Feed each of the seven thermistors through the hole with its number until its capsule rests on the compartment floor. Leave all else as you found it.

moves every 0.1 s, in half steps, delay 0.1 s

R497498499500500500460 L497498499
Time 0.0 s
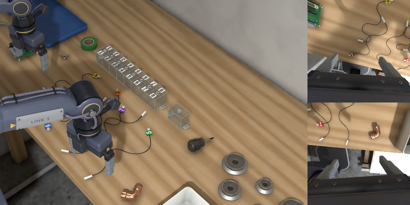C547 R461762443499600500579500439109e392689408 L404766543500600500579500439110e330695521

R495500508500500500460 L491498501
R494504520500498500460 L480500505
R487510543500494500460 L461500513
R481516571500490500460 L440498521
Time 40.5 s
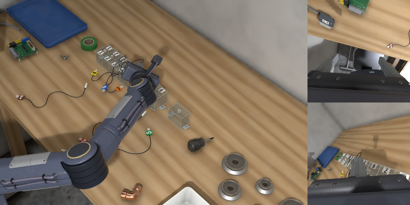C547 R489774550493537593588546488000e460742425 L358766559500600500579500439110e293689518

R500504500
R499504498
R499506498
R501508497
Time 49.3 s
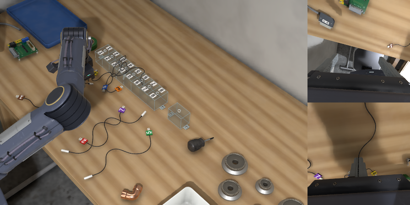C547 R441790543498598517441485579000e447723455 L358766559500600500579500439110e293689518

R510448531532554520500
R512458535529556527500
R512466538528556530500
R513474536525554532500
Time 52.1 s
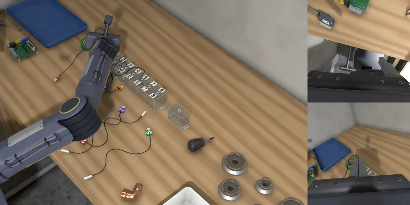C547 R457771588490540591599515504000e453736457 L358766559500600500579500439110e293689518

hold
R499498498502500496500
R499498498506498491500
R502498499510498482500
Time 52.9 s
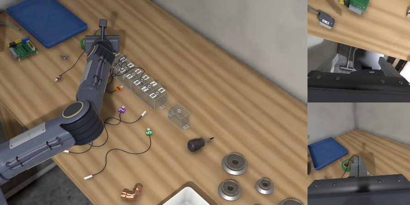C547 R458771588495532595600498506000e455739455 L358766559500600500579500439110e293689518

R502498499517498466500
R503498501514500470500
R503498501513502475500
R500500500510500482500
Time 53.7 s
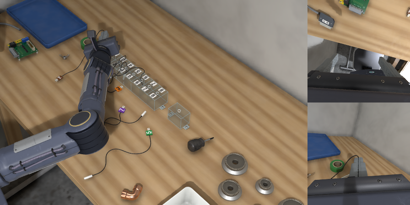C547 R459771588502516599593464504000e458745454 L358766559500600500579500439110e293689518

hold
hold
hold
hold
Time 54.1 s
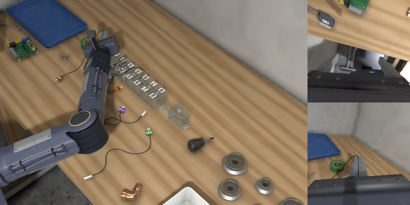C547 R459771588502517599593465504000e458745454 L358766559500600500579500439110e293689518

hold
hold
R496502500
R494504501
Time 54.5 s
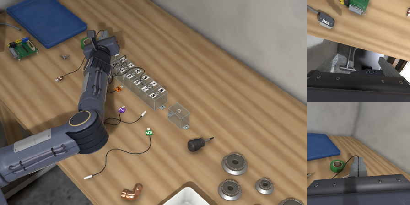C547 R459771588502517599594465504000e458745454 L358766559500600500579500439110e293689518

R492506503
R493506504
R494506501
R497504499
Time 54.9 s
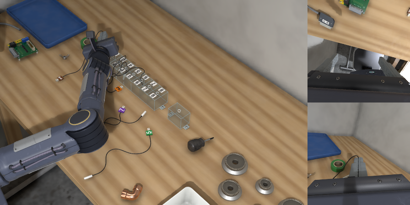C547 R458773589502517599594465504000e457745455 L358766559500600500579500439110e293689518

R500504496
R500504496
R498504497
R496506498
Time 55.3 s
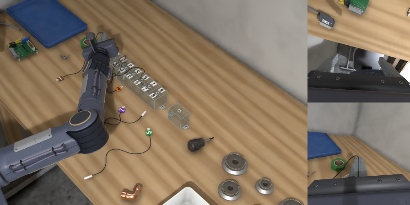C547 R458774589502517599594465504000e458746455 L358766559500600500579500439110e293689518

R498508497
R498506497
hold
R499500498
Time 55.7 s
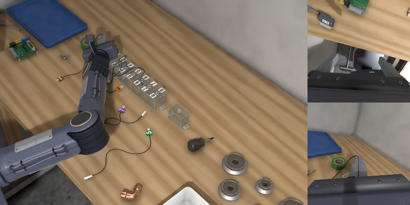C547 R457776589502517599594465504000e458746455 L358766559500600500579500439110e293689518

hold
hold
R498500497498500501500
R497506495496502505500
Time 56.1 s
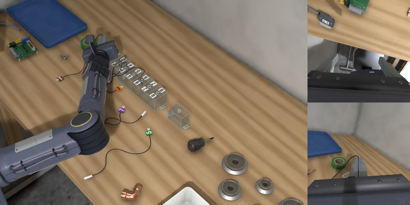C547 R457776588502517599593465504000e458747455 L358766559500600500579500439110e293689518

R497512492489502509500
R496518490483502515500
R499522491480504517500
R501524494478506518500
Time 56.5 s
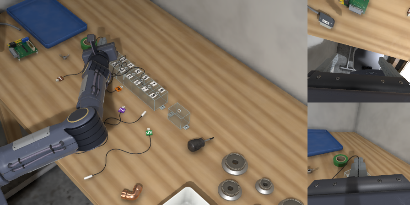C547 R457779587502524597596471505000e456742455 L358766559500600500579500439110e293689518

R502520499480506517500
R503516501484506512500
R503512501489504509500
R500506500492502505500
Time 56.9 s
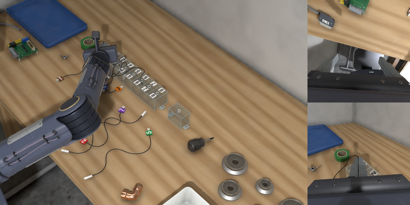C547 R458784587502537593599483504000e452735458 L358766559500600500579500439110e293689518

R499504498
hold
hold
hold
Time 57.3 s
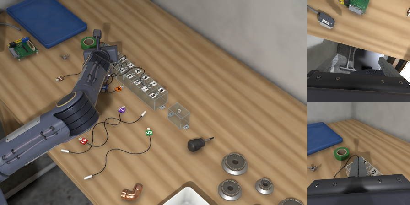C547 R458785587502541591599486504000e451734460 L358766559500600500579500439110e293689518

hold
hold
R499498498501500502516
hold
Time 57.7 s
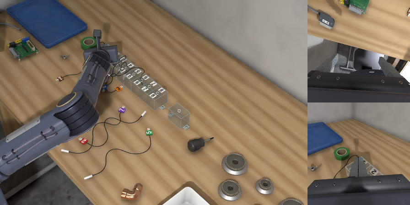C547 R458785587502541591599486504000e451734460 L358766559500600500579500439110e293689518

hold
hold
hold
hold
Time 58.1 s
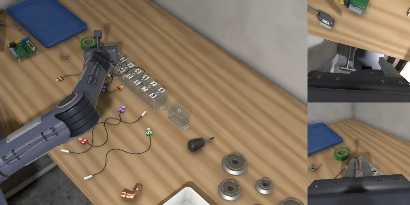C547 R458785587502540592599487504016e452734459 L358766559500600500579500439110e293689518

R498496497497500499500
R496494490492500498500
R498488478482502502500
R500480462469504510500
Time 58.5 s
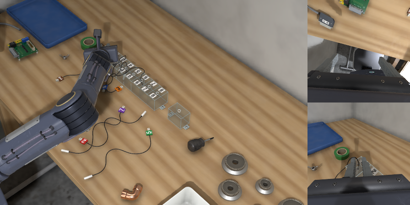C547 R458785586502543590599486504016e450732459 L358766559500600500579500439110e293689518

R504474450461512520500
R509474447458526535500
R513480449463540547500
R515482455467548549500
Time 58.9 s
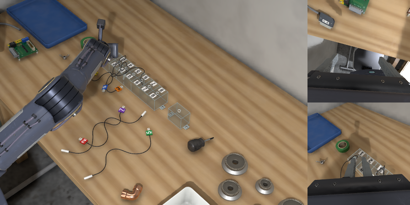C547 R459780577502565576600501496016e441718459 L358766559500600500579500439110e293689518

R516484454470552547500
R516486454474554545500
R517490452475558544500
R517492452477562543500
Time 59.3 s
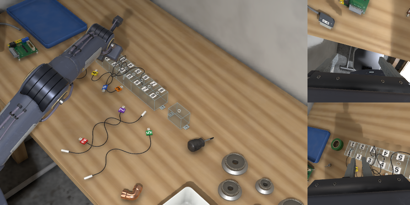C547 R463777567502580560586529458016e434711461 L358766559500600500579500439110e293689518

R517494452480564540500
R519496451483566537500
R519500451483564534500
R518502449485566533500
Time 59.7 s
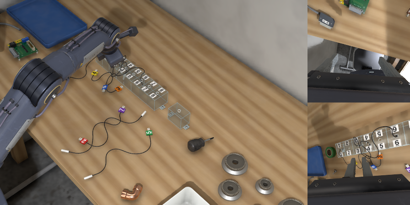C547 R467776557501589546546540421016e430708462 L358766559500600500579500439110e293689518

R518502446487570532500
R519502448487570529500
R519504448486570527500
R518504449487570525500
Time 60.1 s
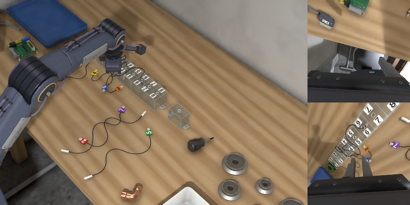C547 R471777547501593536493536407016e428706461 L358766559500600500579500439110e293689518

R518504446489572524500
R519504448489572521500
R518502449488572519500
R518502449488572519500
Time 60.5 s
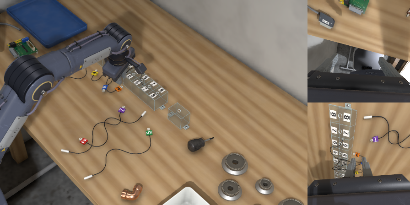C547 R475778536501596527442522422016e426705461 L358766559500600500579500439110e293689518

R518506446487574517500
R519508448488572515500
R519512448487574513500
R519518448486574511500e503504505
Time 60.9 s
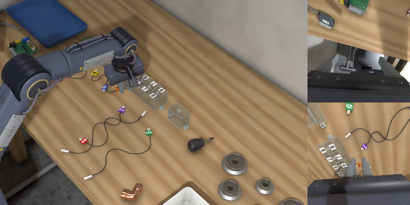C547 R479779525501598518408508462016e424704461 L358766559500600500579500439110e293689518

R516526450485572510500
R517532452486570508500
R514536458489562505500
R512536467489548502500
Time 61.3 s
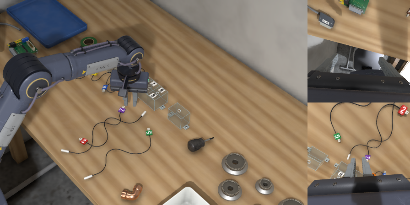C547 R484785515500600507401499514016e425705463 L358766559500600500579500439110e293689518

R507532474491536501500
R504522483493524500500
R501512490497512499500
R500506496500504500500
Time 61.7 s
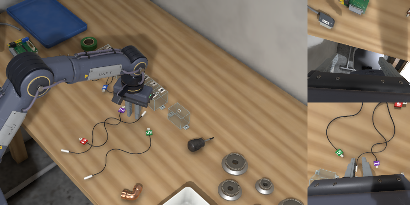C547 R486791509500600500409500541016e425707466 L358766559500600500579500439110e293689518

hold
hold
hold
R499500503500506500500
R500506504500514500500
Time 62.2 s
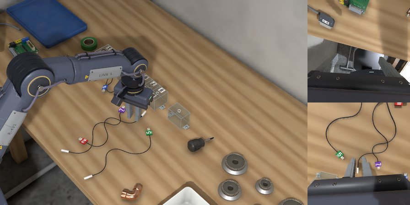C547 R486792509500600500410500543016e426707466 L358766559500600500579500439110e293689518

R501516509500524500500
R502522511500532500500
R504526510500532500500
R503526508500526500500
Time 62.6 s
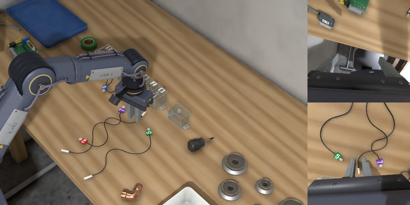C547 R486795511500600500418500557016e426709469 L358766559500600500579500439110e293689518

R500520504500514500500
R500514500500506500500
R499506498
hold
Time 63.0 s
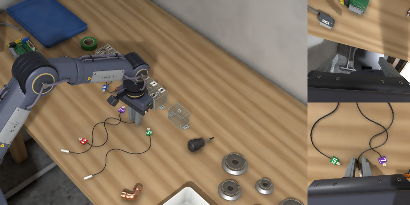C547 R487800512499600500425500567016e427711471 L358766559500600500579500439110e293689518

hold
hold
R498500501500500500497
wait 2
R499500498502500499500
hold
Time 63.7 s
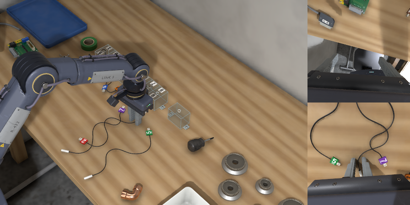C547 R487800512500600500426500567016e427711472 L358766559500600500579500439110e293689518

R499500498500500500497
hold
R498500501500500500497
hold
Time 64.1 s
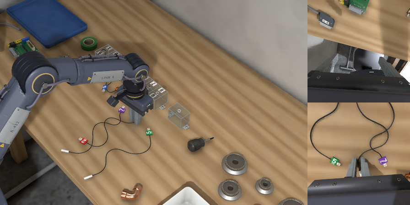C547 R487800512500600500426500567010e427711472 L358766559500600500579500439110e293689518

R499500498500500500497
hold
R499500498
R499498498502500499500
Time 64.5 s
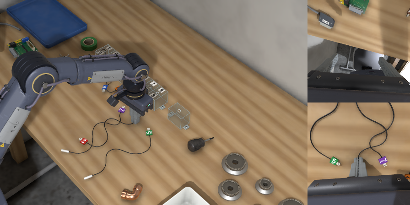C547 R487800512500600500426500567001e427711472 L358766559500600500579500439110e293689518

R498490501502496496500
R498476504502490492500
R495452508503484486500
R494432513505476478500
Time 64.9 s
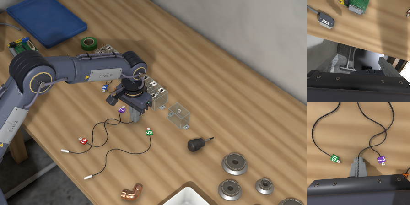C547 R487797513504600501423502563001e425710471 L358766559500600500579500439110e293689518

R493418519505470474500
R492416521503466470500
R490420530499458468500
R487428539495450465500
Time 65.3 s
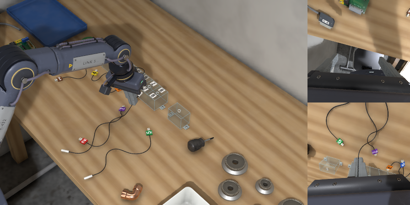C547 R485781517522597507412517544001e416701465 L358766559500600500579500439110e293689518

R485442547490446466500
R483458553486442466500
R484472557482442467500
R482482558480444468500
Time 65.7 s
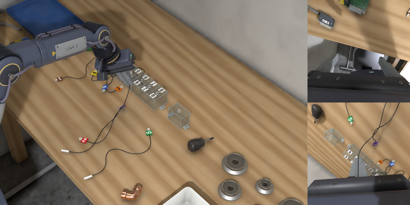C547 R482770528542590513409542504001e409696463 L358766559500600500579500439110e293689518

R479488558477446467500
R480490559474446466500
R482492558473450468500
R483492560470450467500
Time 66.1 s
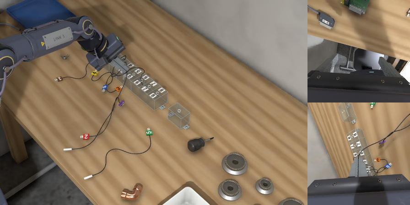C547 R479768540556581518428558462001e403696467 L358766559500600500579500439110e293689518

R482492558469452465500e483514534
R482492558467454466500
R482492558464456466500
R482490558462456465500
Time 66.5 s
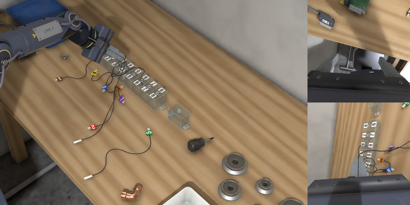C547 R475766553568570521463558428000e399699474 L358766559500600500579500439110e293689518

R482492558461458463500
R482496558460460462500
R482502558458464463500
R483506556459468464500
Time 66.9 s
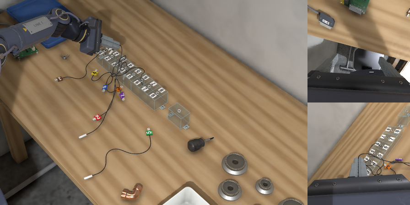C547 R471765566579557525501538408000e394704483 L358766559500600500579500439110e293689518

R486512549463472467500
R486518542468476471500
R492522529477484479500
R494524520483490485500
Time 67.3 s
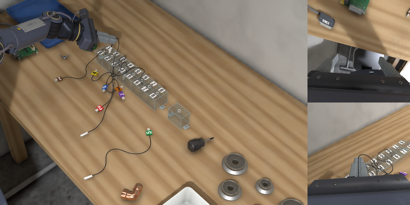C547 R468769576585545527525510404000e389712493 L358766559500600500579500439110e293689518

R496518512491494489500
R496512505496496493500
R499506498498498497500
R501500497
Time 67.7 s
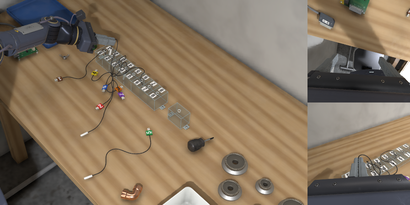C547 R467773579587541528530502404000e386716497 L358766559500600500579500439110e293689518

hold
R499498498
hold
hold
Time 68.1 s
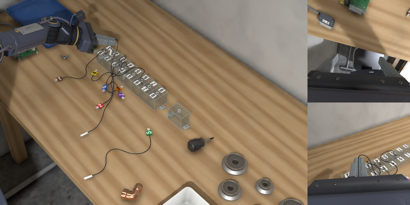C547 R467773579587540528530502404000e386716497 L358766559500600500579500439110e293689518

R501498497
R502498496
hold
hold
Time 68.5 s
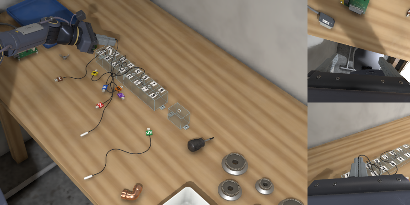C547 R468773578587541528530502404000e386716497 L358766559500600500579500439110e293689518

hold
hold
hold
hold
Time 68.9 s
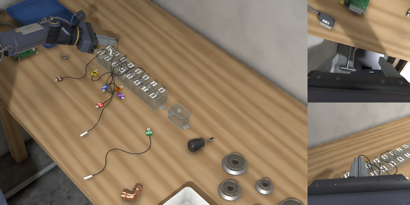C547 R468773578587541528530502404000e386716497 L358766559500600500579500439110e293689518

hold
R499500498502500499500
R500500500504500495500
R501502502508500490500
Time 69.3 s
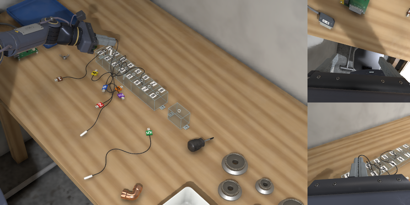C547 R468773579587540528529502404000e386716497 L358766559500600500579500439110e293689518

R502504503510500489500
R503504501509500492500
R503502501507500493500
hold
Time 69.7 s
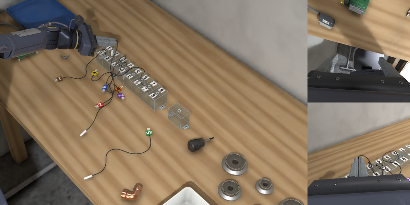C547 R468774579590532530530506405000e382719500 L358766559500600500579500439110e293689518

hold
hold
hold
hold
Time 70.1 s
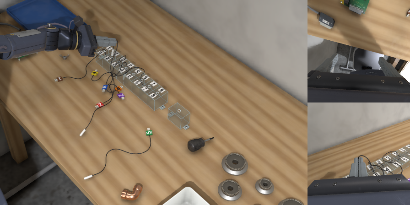C547 R468774580590531531530507405000e381720500 L358766559500600500579500439110e293689518

hold
hold
hold
R499500498
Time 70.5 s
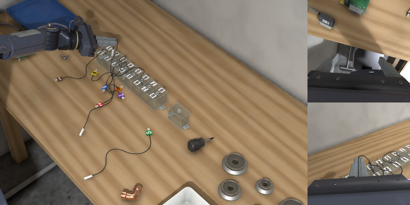C547 R468774580590531531530507405000e381720500 L358766559500600500579500439110e293689518

hold
R499502498
R498504497
R500506496
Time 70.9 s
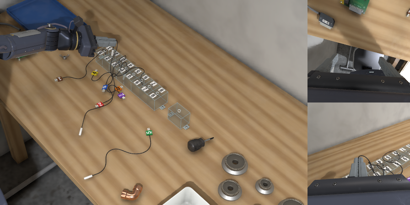C547 R468774580590531531530507405000e381720501 L358766559500600500579500439110e293689518

R500506496
R500506496
R498506497
R498506497
